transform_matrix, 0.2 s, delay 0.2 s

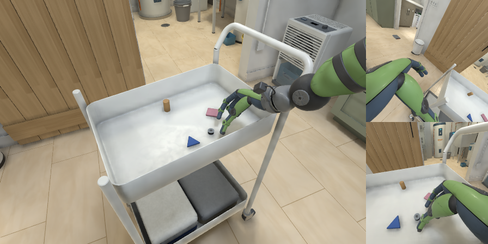R 760 -137 725, 16 57 -81, 96 -27 0, 27, tips 16 11 147, 16 71 143, 6 35 78. L 520 296 921, 53 -58 -61, -63 -76 18, 118, tips 15 27 141, 23 -110 144, 6 -110 144. Camera 368 115 1171, 69 -22 -69, -35 -93 -5
right matrix: 0.216 0.963 0.161 0.760 0.776 -0.269 0.570 -0.137 0.593 0.002 -0.806 0.725; gripper: 0.027; thumb: 0.016 0.011 0.147; index: 0.016 0.071 0.143; middle: 0.006 0.035 0.078
left matrix: 0.568 -0.627 0.534 0.520 -0.287 -0.759 -0.585 0.296 0.771 0.179 -0.611 0.921; gripper: 0.118; thumb: 0.015 0.027 0.141; index: 0.023 -0.110 0.144; middle: 0.006 -0.110 0.144

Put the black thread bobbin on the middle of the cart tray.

right matrix: 0.209 0.966 0.153 0.758 0.778 -0.259 0.572 -0.134 0.592 -0.001 -0.806 0.723; gripper: 0.025; thumb: 0.015 0.013 0.147; index: 0.016 0.069 0.143; middle: 0.007 0.035 0.080
left matrix: 0.568 -0.626 0.535 0.520 -0.287 -0.759 -0.584 0.296 0.772 0.178 -0.611 0.921
